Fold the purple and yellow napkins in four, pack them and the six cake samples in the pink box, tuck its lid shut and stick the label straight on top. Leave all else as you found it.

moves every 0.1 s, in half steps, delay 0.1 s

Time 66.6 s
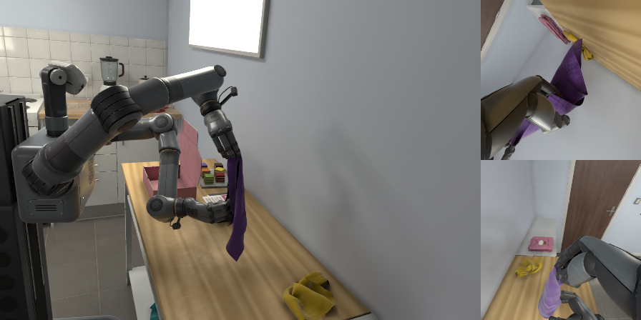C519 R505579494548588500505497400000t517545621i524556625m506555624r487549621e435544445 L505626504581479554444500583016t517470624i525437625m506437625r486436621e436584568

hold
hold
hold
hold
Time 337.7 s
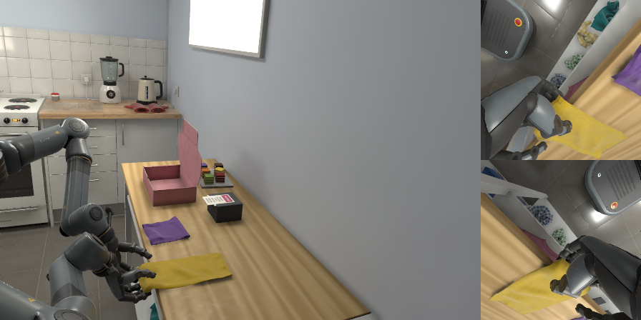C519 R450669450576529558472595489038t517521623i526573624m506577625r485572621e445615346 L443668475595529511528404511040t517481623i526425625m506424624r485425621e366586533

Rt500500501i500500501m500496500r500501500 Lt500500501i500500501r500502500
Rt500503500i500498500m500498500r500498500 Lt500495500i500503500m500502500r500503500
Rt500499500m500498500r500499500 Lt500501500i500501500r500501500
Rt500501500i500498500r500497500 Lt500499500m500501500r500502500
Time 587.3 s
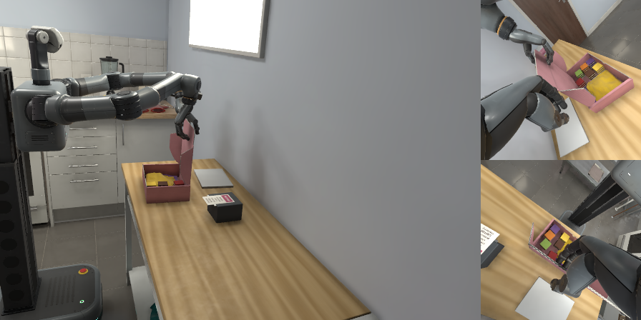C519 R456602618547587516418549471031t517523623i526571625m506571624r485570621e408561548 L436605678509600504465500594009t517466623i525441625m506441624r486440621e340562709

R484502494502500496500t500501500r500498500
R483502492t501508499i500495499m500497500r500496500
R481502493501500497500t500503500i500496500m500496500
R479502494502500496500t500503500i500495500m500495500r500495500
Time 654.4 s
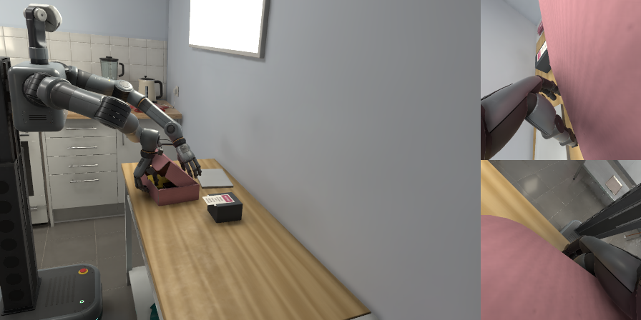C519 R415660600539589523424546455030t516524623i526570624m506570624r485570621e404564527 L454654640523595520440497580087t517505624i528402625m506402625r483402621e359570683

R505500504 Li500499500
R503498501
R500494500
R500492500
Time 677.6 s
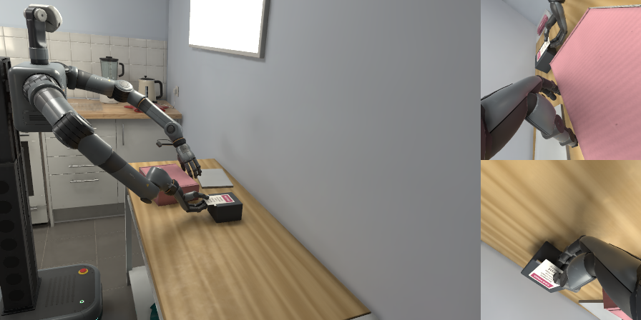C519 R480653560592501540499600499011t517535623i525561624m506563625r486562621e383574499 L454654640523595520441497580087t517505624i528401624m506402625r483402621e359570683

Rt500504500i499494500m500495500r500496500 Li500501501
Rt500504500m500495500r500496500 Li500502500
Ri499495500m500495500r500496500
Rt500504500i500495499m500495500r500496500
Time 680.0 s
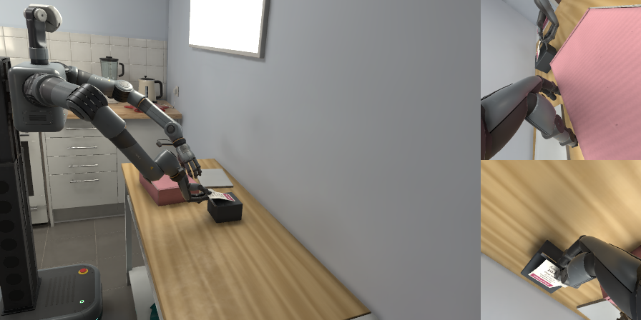C519 R481647560589524539478597490000t516541623i524552625m506554625r487548621e393552506 L454654640523595520441497580087t517505624i528401625m506402625r483402621e359570683

R503486501495500511500
R501490502
Li500500499
R499500498498500501500
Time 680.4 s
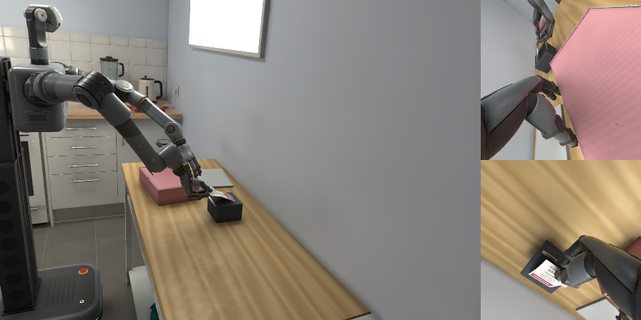C519 R482644560587532538471595487000t516541623i524552625m506553625r487548621e395544511 L454654640523595520441497580087t517505624i528402625m506402625r483402621e359570683

Rt503517493m500494497 Li500500499
hold
hold
R501496502
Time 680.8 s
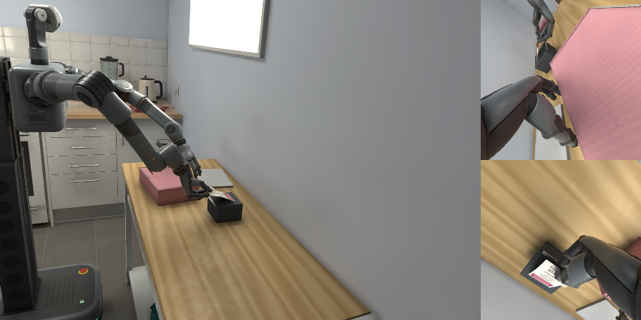C519 R482644560587532538470595487000t516541623i524552625m506553625r487548621e396543511 L454654640523595520441497580086t517505624i528403624m506402625r483402621e359570683

R503490501
R503484501 Li500499501
R501480502e492490491
R498476504e488490486
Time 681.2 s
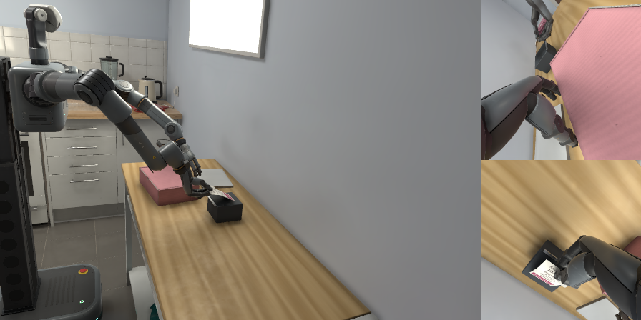C519 R482643560587532538471595487000t517541623i524552625m506553625r487548621e395542511 L454654640523595520441497580087t517505624i528402624m506402625r483402621e359570683

R493474504e489490488
R486472512e487492484
R477478513500498500500e486496483
R476482514e486498483 Li500501500
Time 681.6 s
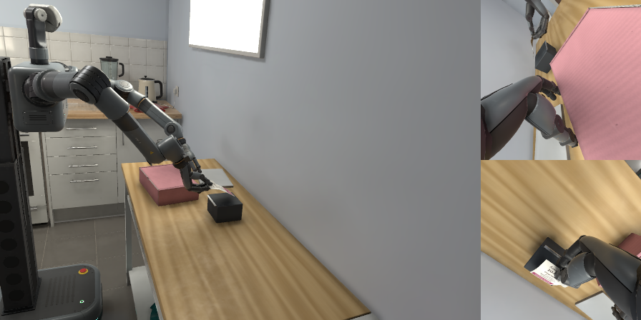C519 R481637562587532538470595487000t517541623i524552625m506553625r487548621e393540508 L454654640523595520441497580087t517505624i528401625m506402625r483402621e359570683

R477484513
R482488509
R487490509500498500500 Li500500499
hold
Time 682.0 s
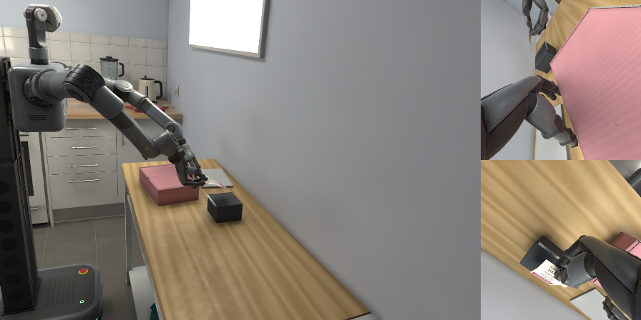C519 R476634564586532539471595486000t517541623i524552625m506553625r487548621e390539505 L454654640523595520441497580087t517505624i528402625m506402625r483402621e359570683

hold
hold
R492498506 L500494500i500501500m500501499r500501500
R484498513 L501490502499500498500t500497501i500504501m500500499r500502500
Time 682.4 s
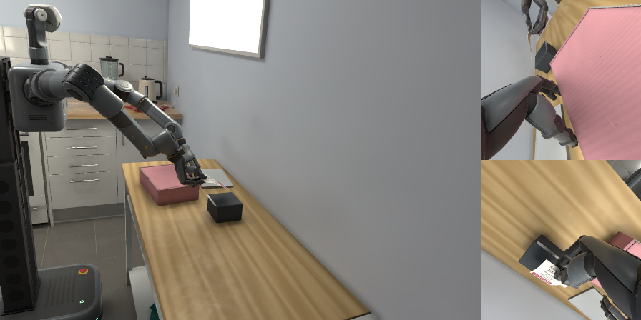C519 R475633565586533539471595486000t517541623i524552625m506553625r487548621e390539505 L454654640523595520441497580086t517505624i528403624m506402625r483402621e359570683

R479496519502498499500 L501486502496498498500t500492501i500506501m500502500
R472496523 L499484503496498498500t500487501i499509501m500503500r500503500
R466496528500498500500 L502480503496500498500t500502499i500499500r500502500
R460494534 L503478501495498496500t500503499i500499500m500503500r500503500
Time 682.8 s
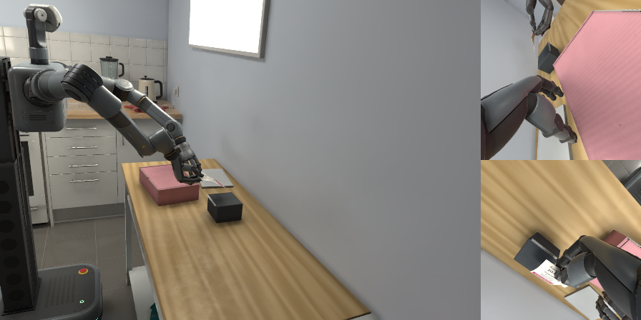C519 R471632569586532540471595486000t517541623i524552625m506553625r487548621e389539504 L454651641524595518440500580075t517498625i528408625m506403625r483404621e359569685

R454494540500498500500 L503476501495498496500i500499500m500501500
R448494544500496500500 L502472499495498496500t500495500i500506500m500502500r501507500
R441494549500496500500 L500472493496498498500t500499499i500503499m500505500r500504500
R439496553500496500500 L499472491499498498500t500496499i500504499m500508500r501507500
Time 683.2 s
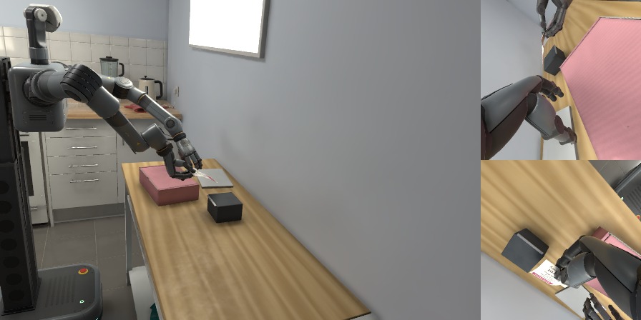C519 R461631578585532542471595485000t517541623i524552625m506553625r487548621e389539504 L455646640526595515439504579076t517500624i528409625m506406624r483407621e358567688

R437500554500496500500 L497476485499498498500t500493499i500503499m500510500r500505500
R435502553500496500500 L495482482499498498500t500489500i499508500m500506500r501507500
R435506553500496500500 L492490481497496499500t500488500m500505500
R437508554500496500500 L491494482t500494500i499508500m500507500r501507500
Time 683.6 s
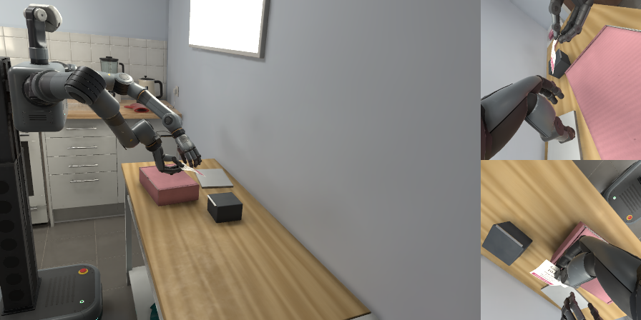C519 R447631589584532544472595485000t517541623i524552625m506553625r487548621e392541506 L454641637527595515438506578060t517492623i527415624m506416625r484415621e358561688

R439514553501496502500 L490498485499498498500t500497500m500505500
R441518552501496502500e528516539 L491500487499498498500t500497500i500505500m500505500r500505500
R449518546500496500500 L493502490t500497500i500504500m500505500r500505500
R456518542 L496500491500498500500t500496500i500504500m500505500r500505500
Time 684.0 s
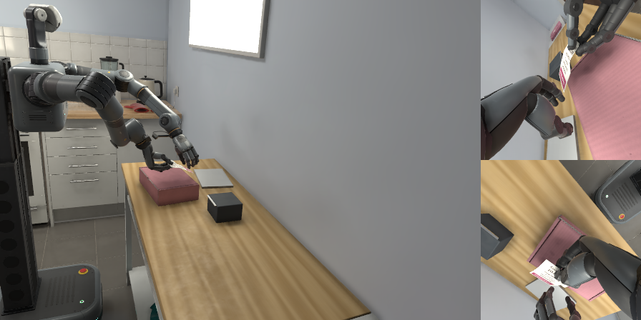C519 R434633601582532546472595484000t517541623i524552625m506553625r487548621e397545513 L452640634528595514436508577047t517485624i526423624m506421625r485422621e359558688

R461520535500498500500 L498500497500498500500t500496500i500504500m500505500r500505500
R465518530 Lt500496500
R472514523 L500500500i500501500m500501500
R479512519500498500500 Lt501490498i500505499m500503499
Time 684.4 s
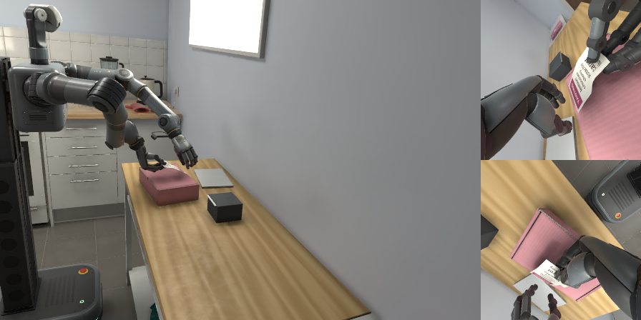C519 R425637609582532548472595483000t517541623i524552625m506553625r487548621e402550521 L452640633528595514435508576037t517481624i526427624m506427625r485427621e360556687

R486508514 Lt500499500i500500501m500501500
R489504509 Lt500494499i500503500m500502500
Lt499504501i500498501m500499501
Li500499500m500499500
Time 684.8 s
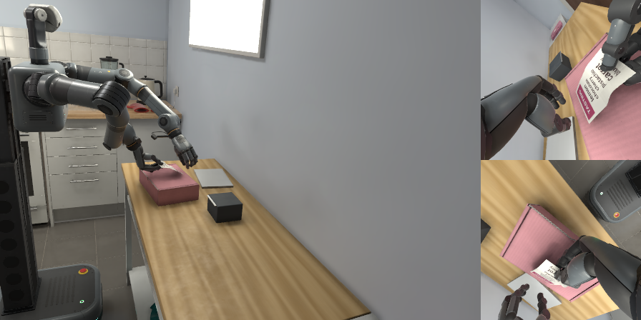C519 R422639612581532548472595483000t517541623i524552625m506553625r487548621e404552525 L452640633528595514435508576031t517476623i526429625m506429624r485428621e360556687

R500500500t504517493m500493496
hold
hold
R498502501 L494500499
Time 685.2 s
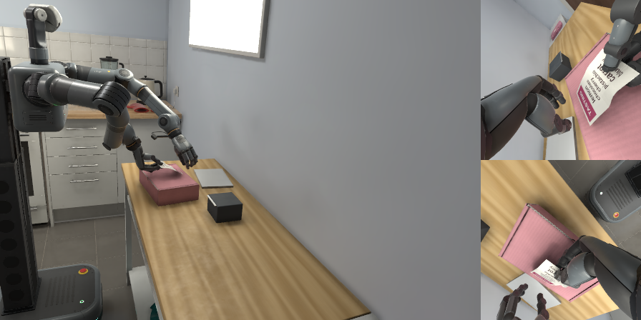C519 R421639612581532548472595483000t517541623i524552625m506553624r487548621e404553525 L452640633528595514435508576034t516478624i526428625m506428624r485428621e360556687

R496504501 L491502497
R496506501 L489504495
R496506501 L488504493
R497508499 L488504493
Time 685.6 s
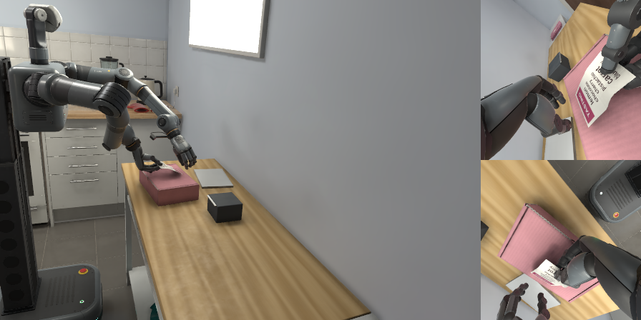C519 R421640613581532548473595483000t517541623i524552625m506553624r487548621e404553525 L450641632528595514435508576034t516479624i526428625m506428624r485428621e360555687

R497508499 L487506494
R497508499 L488506493
R497508499 L488506493
R499506498 L488508493
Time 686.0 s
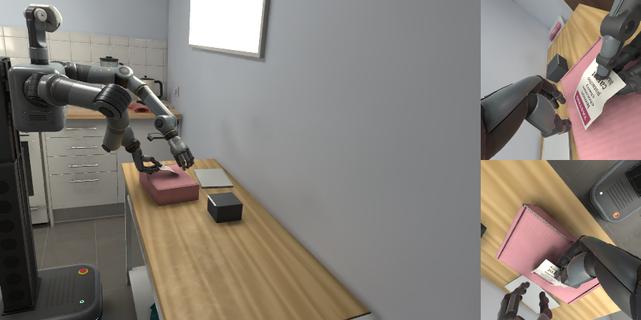C519 R420642613581532548472595483000t517541623i524552625m506553624r487548621e404555526 L448642631528595514435508576034t516479624i526428625m506428624r485428621e360553686

R499506498 L488506493
R499506498 L491506494
R497506499 L491506494
L492506496
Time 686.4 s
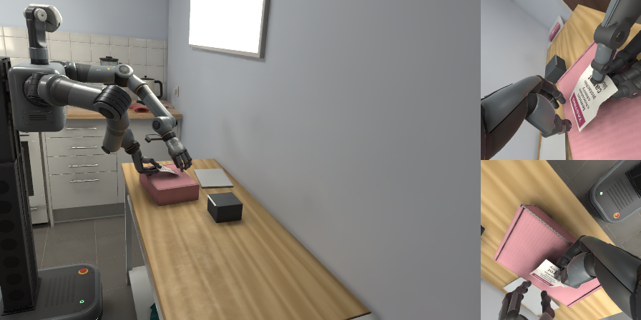C519 R420643612581532548472595483000t517541623i524552625m506553624r487548621e404556526 L446643629528595514435508576034t516479624i526428625m506428624r485428621e361551685

R500502500
hold
hold
L497504499
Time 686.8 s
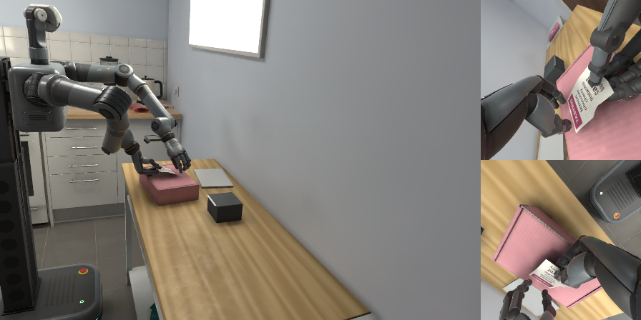C519 R420644612581532548472595483000t517541623i524552625m506553624r487548621e404556526 L445644629528595514435508576034t516479624i526428625m506428624r485428621e361550685

L496508498
R500500500 L493510497
L493510497
L496508498
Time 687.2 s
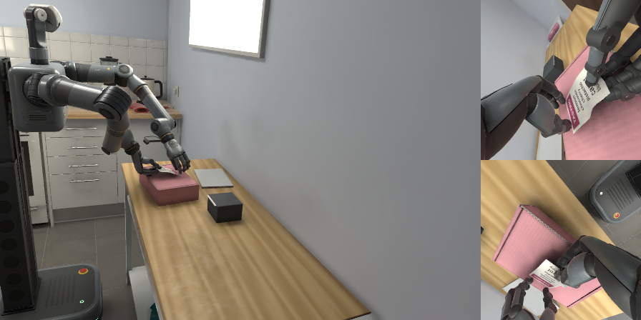C519 R420644612581532548472595483000t517541623i524552625m506553624r487548621e404556526 L444646628528595514435508576034t516479624i526428625m506428624r485428621e361551684

R500500500 L499504498
L500504500
R500500500 L498506501
L497508499t501500500
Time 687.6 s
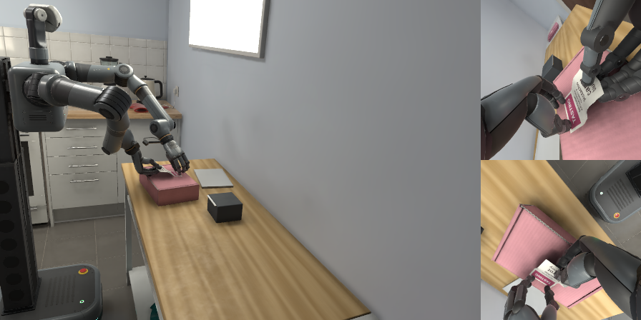C519 R420644612581532548472595483000t517541623i524552625m506553624r487548621e404556526 L444647628528595514435508576034t516479624i526428625m506428624r485428621e361551683

R500500500
L500508500
R500500500
L498508501
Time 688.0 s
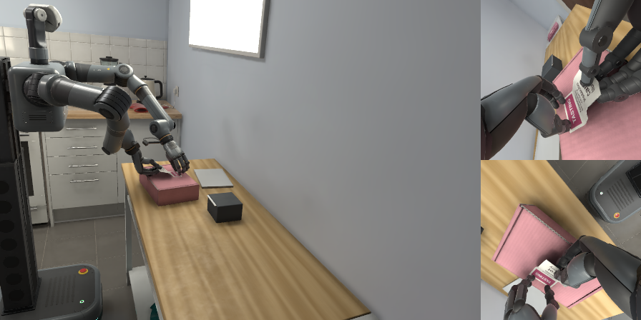C519 R420644612581532548472595483000t517541623i524552625m506553624r487548621e404556526 L444647628528595514435508576034t516479623i526428625m506428624r485428621e362551683

hold
Rt502513495i499492497m500495498 Lt502500500
Rt501504498i500497499m500498499 L498506501
R499498498t500499500i500501500m500501500r500501500 L498504501
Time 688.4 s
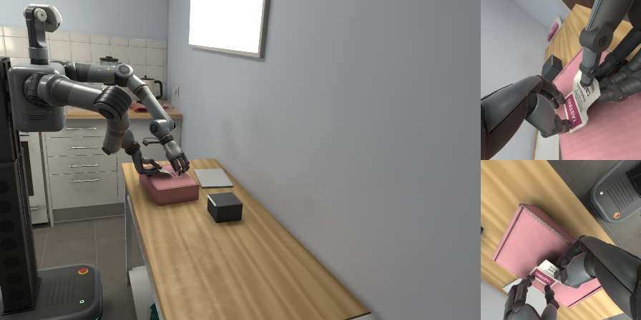C519 R420644613581532548472595483000t517541623i524552625m506553624r487548621e404556526 L444647628528595514435508576034t516478623i526428625m506428624r485428621e362551683

Rt500499500m500501500r500502500
R499498498t500499500i500502500m500502500r500503500
Rt500498500i500503500m500502500r500503500
R499500498t500494500i501509500m500506499r499507500 Lt502501501
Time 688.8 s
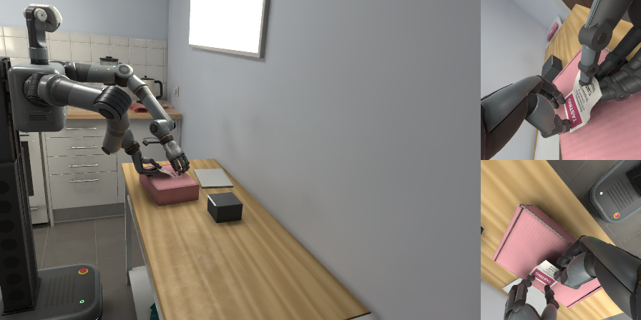C519 R420644612581532548472595483000t517539623i524554625m506555625r487549621e404556526 L444647628528595514435508576034t517478623i526428625m506428624r485428621e361551683

R495500496t500494501i501510500m500508500r499507500
R490502492499500503500i501509500m500508500r499508500
R486502490498500504500t500497500i501506499m500505500r499508500
R483504489i500501500
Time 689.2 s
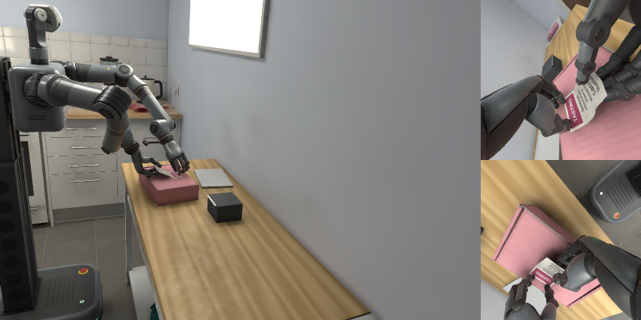C519 R419644612581533548472595483013t517533624i525563625m506562625r487557621e404556526 L444647628528595514435508576034t518478624i526428625m506428624r485428621e361551683

R484504491499500503500i500498500m500504500 Lt500501500
R486506493498500504500 Lt499501500
R481504489496500508500i500497500
R476502485493500512500
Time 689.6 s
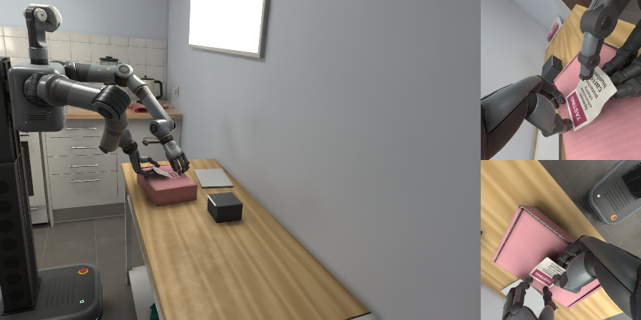C519 R417644611581535548470594482015t517532623i525563625m506563624r486563621e404555525 L443647628528595514435508576034t518479624i526428625m506428624r485428621e362550683

R473500484493500512500i500499500 Lt499500500
R476498485492500510500 L500504500t498500500
Rm500500501
R497500499499500503500
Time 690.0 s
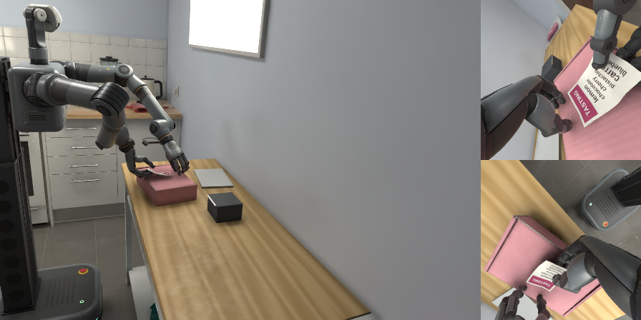C519 R412643607578543546463590478016t517532623i525562625m506566624r486563621e403553524 L443647628528595514435508576035t517479624i526428625m506428624r485428621e362551683

Rm500498500
Rm500498500
hold
Rm500498500 Lt500500499
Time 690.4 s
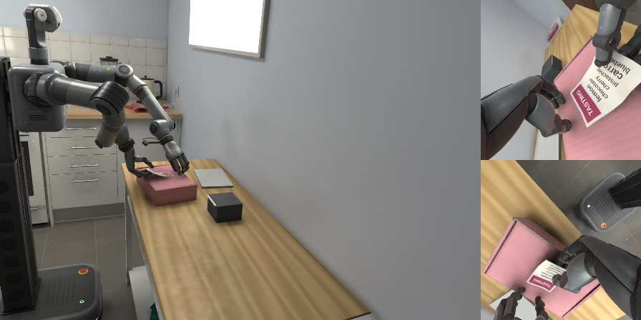C519 R411643607577544546462590477015t517532623i525562625m506564625r486563621e403552524 L443647628528595514435508576035t516479624i526428625m506428624r485428621e362551683

R501500502
hold
Rm500499499
hold
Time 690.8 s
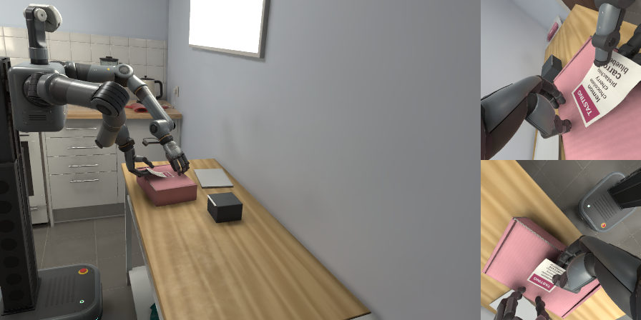C519 R412643607577544546462590477014t517532623i525562625m506562625r486563621e403552524 L443647628528595514435508576035t516479623i526428625m506428624r485428621e362551683

Lt500500501
hold
hold
Rt500504500i500496500m500501500r500496500 L499498503498500501500
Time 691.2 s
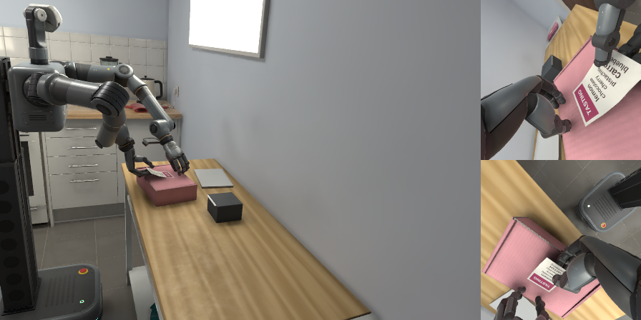C519 R412643607577544546462590477013t517532623i525562625m506561624r486563621e403552524 L443647628528595514435508576034t517479623i526428625m506428624r485428621e362551683

R503500501 L501494504497500502500
Ri500495500m500501501r500496500 L501490504497498502500
R501500502t500504500i500495500m500501501r500496500 L501490504498498504500
Ri500495500r500496500 L504488502497500507500
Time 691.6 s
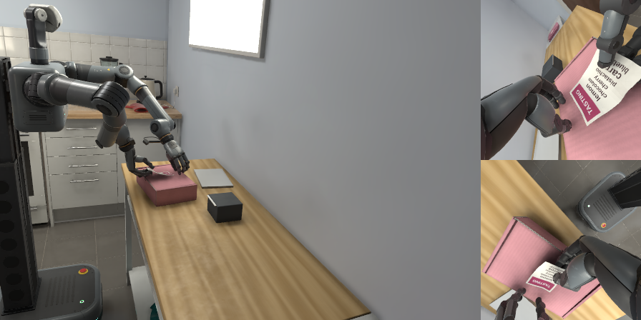C519 R412644608577544546462590477009t517535623i525558625m506562624r486559621e403552524 L443646629527596512435508575035t516479624i526428625m506428624r485428621e361552685

Rt500504500i500495500r500496500 L508488504496500508500
Rt500504500i500496500r500495500 L510488508494500509500
Rt500504500 L511490509494500509500
Rt500500499m500499500 L512490507494500509500
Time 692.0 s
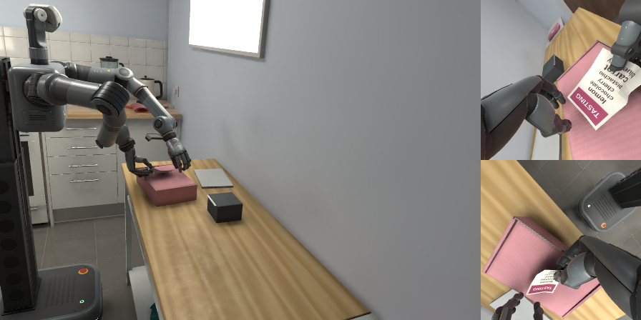C519 R412644608577544546462590477003t517539623i524553625m506563625r487555621e403552524 L444644629521597510434507575035t516479624i526428625m506428624r485428621e359556688

Rt501503498i500496498m500498499 L511490505496500508500
Rt501507497i500494497m500497498 L504494502
Rt501509497m500497499 L501498502498500501500
hold
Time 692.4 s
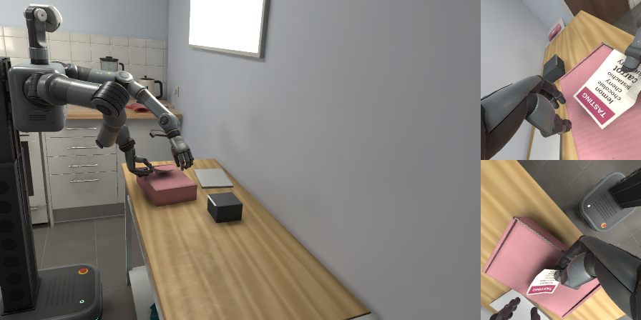C519 R412644608577544546462590477000t517540623i524551624m506561624r487552621e403552524 L446642631515599507434505575035t516479624i526428625m506428624r485428621e358559689

L500500500
hold
R503496501i500494498
R507490503
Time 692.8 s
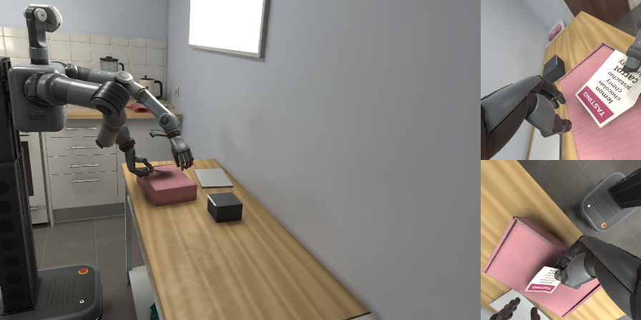C519 R412644608577544546462590477000t516541622i524552624m506561624r487552621e403552524 L446642631515599506434506575035t516479624i526428625m506428624r485428621e358560689

R507488503
R505490504
R509494506
R516498509
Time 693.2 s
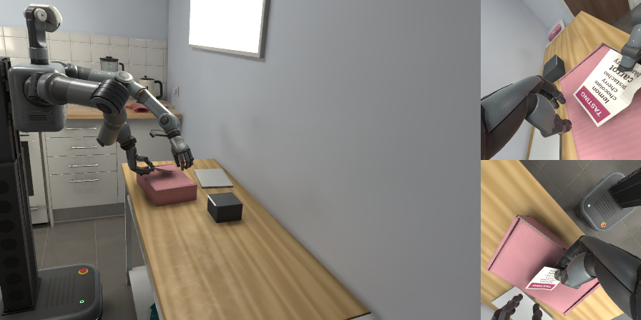C519 R413642608577544546462590477000t516541622i524552624m506561624r487552621e403551524 L446642631515599506434506575035t516479624i526428625m506428624r485428621e358560689

R517500511
R514500510
R509504506
R505508504
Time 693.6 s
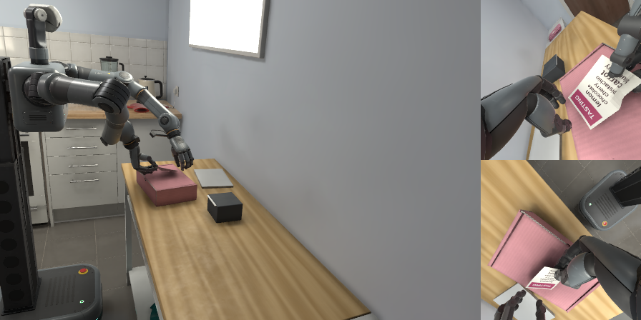C519 R417641610577544546462590477000t516541622i524552624m506561624r487552621e404550525 L446642631515599506434506575035t516479624i526428625m506428624r485428621e358560689

R504508502
R504508502t501505498i500496498
Rt500502500i500499500m500499500
Rt500499500i500501500m500501500r500501500
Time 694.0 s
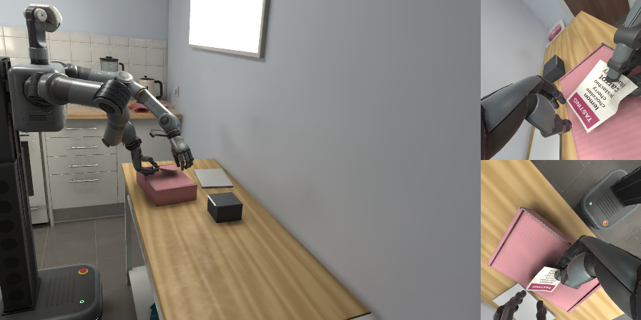C519 R418643611577544546462590477000t516541622i524552624m506561624r487552621e404551526 L446642631515599506434506575035t516479624i526428625m506428624r485428621e358560689

R499500498t500499500i500501500m500502500r500502500
Rt500498500i500502500m500503500r500503500
Rt500497500i500503500m500503500r500503500
Rt500494500i501508500m500505500r499507500
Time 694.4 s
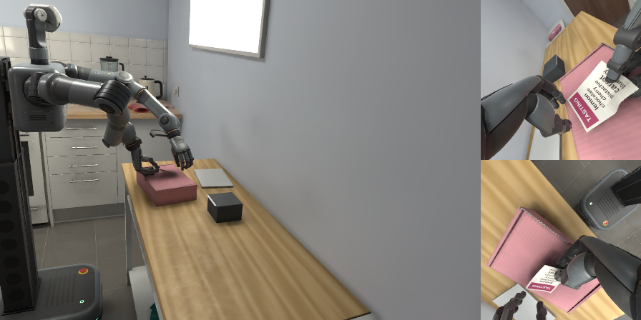C519 R418643611577544546462590477001t516540623i524553624m506562624r487554621e404552526 L446642631515599506434506575035t516479624i526428625m506428624r485428621e358560689

Rt500493500i501511500m500503500r499509500
Rt501494501i501511500m500500501
Rt501496501i501508500m500497500
Rm500497500
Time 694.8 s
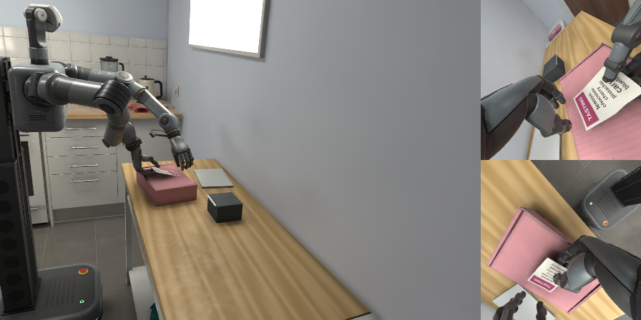C519 R418643611577544546462590477015t516533623i525563624m506566624r486562621e404552526 L446642631515599506434506575035t516479624i526428625m506428624r485428621e358560689

Rt500499500
Rt500499500
Ri500499500
Ri500498500
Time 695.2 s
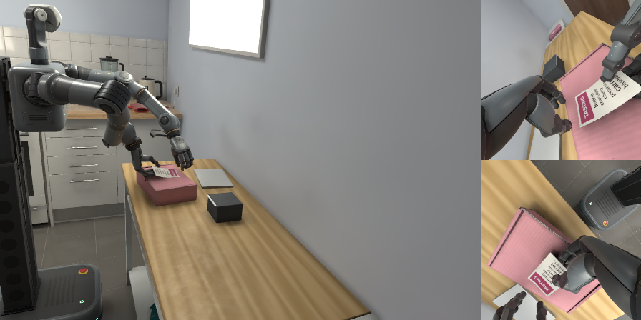C519 R418643611577544546462590477018t517531623i525568624m506563624r486564621e404552526 L446642631515599506434506575035t516479624i526428625m506428624r485428621e358560689

Ri500497500
Ri500497500
Ri500497500
hold
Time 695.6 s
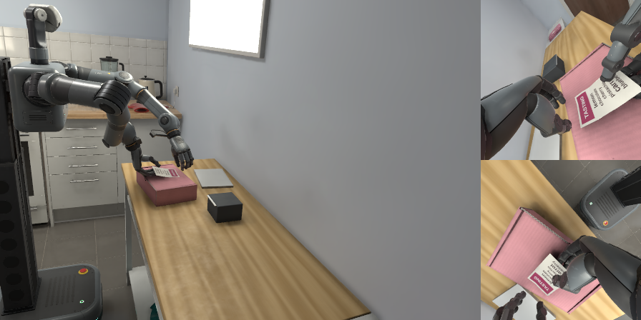C519 R418643611577544546462590477017t517531623i525565624m506563624r486564621e404552526 L446642631515599506434506575035t516479624i526428625m506428624r485428621e358560689

hold
Ri500499500
hold
L493500497
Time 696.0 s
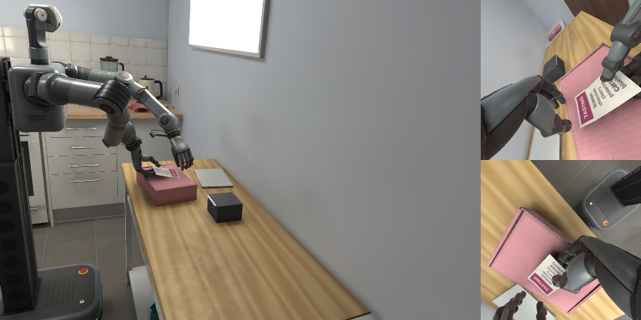C519 R418643611577544546462590477016t517531623i525563624m506563624r486564621e404552526 L446642631515599506434506575035t516479624i526428625m506428624r485428621e358560689

L486502493
Ri500500501 L483504489
L483504489
L482504488
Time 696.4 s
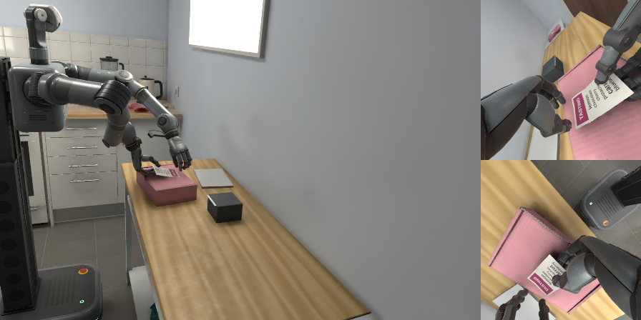C519 R418643611577544546462590477016t517531623i525563625m506563624r486564621e404552526 L444643629516599506434506575035t516479624i526428625m506428624r485428621e358558689

L483506489
L488508493
Ri500500499 L494510499
L496514498
